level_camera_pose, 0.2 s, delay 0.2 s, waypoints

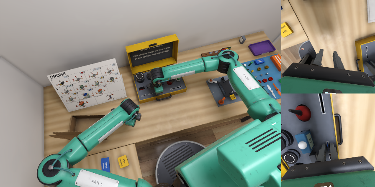R 29 1032 470, 0 100 0, 25 0 -97, 13. L -109 945 253, 0 100 0, 27 0 96, 32. Base. Camera 1097, -7 91 40, 100 8 0
R507758367500600500525500403013 L473736313500600500527500596032 B500500500

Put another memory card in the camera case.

R509746369500600500524500403022
